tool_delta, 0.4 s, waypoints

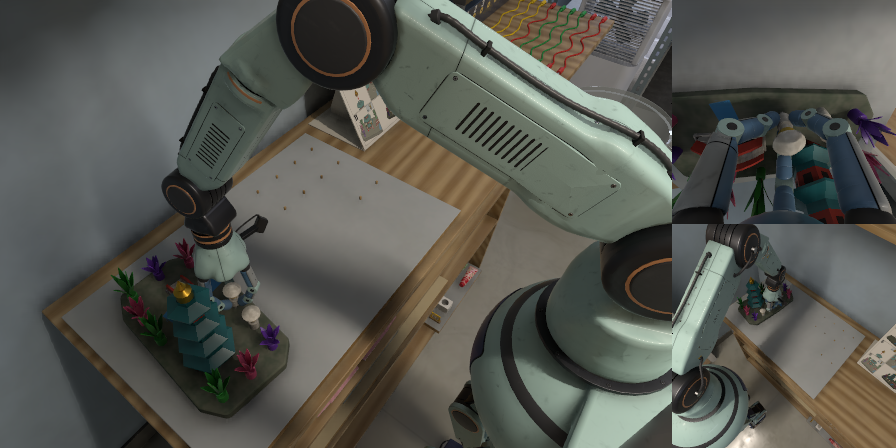R -186 696 437, 4 99 -12, 31 -13 -94, 12, tips 0 -14 146, 13 7 146, -11 7 146. Base. Camera 1516, 0 75 66, 100 0 0

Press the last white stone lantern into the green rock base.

R499500509498505501489t500512494i484489491m516492491 B500499500
